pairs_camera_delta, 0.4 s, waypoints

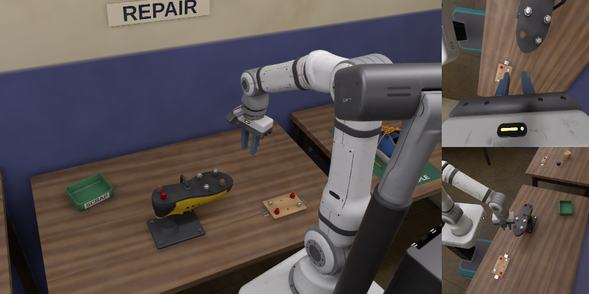R 84 1 1232, -5 77 63, -73 -46 50, 24. Base. Camera 1057, 6 -78 -63

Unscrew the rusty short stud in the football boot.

position x=-67 y=+45 z=-9 rotation rx=-1.9 ry=+27.1 rz=+22.9 | base forward=+0 left=+0 turn_left=+0.0
